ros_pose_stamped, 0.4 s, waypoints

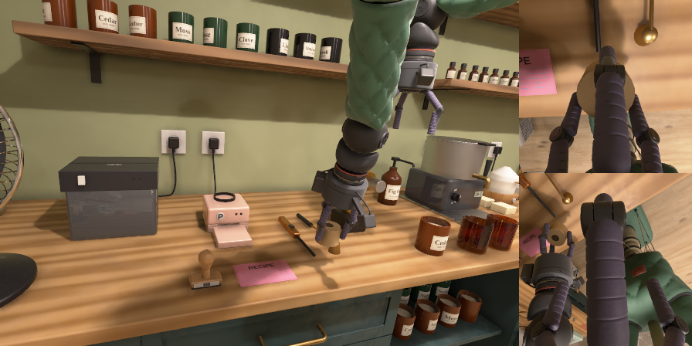R 529 -90 323, 0 0 -100, 0 -100 0, 102. L 520 72 93, 30 -3 -95, 40 -90 15, 56. Camera 23 420 369, 91 -31 -26, -31 -95 7
right_pose: {position: {x: 0.5286, y: -0.0897, z: 0.3231}, orientation: {x: 1.000, y: 0.000, z: -0.001, w: 0.000}}
right_gripper: {position: 0.1019}
left_pose: {position: {x: 0.5203, y: 0.0724, z: 0.0935}, orientation: {x: 0.964, y: 0.216, z: 0.147, w: 0.046}}
left_gripper: {position: 0.0558}

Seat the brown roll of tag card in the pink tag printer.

right_pose: {position: {x: 0.5283, y: -0.0893, z: 0.3233}, orientation: {x: 1.000, y: 0.000, z: -0.001, w: 0.000}}
left_pose: {position: {x: 0.6658, y: 0.1789, z: 0.1318}, orientation: {x: 0.942, y: 0.273, z: 0.189, w: 0.043}}
left_gripper: {position: 0.0499}
